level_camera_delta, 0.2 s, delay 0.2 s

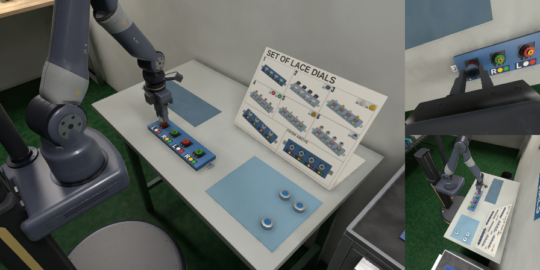R -191 646 868, 0 100 1, 65 0 -76, 32. Base. Camera 710, -4 65 76, 100 6 0

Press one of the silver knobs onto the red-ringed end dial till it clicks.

R500503500500500500497 B500500500
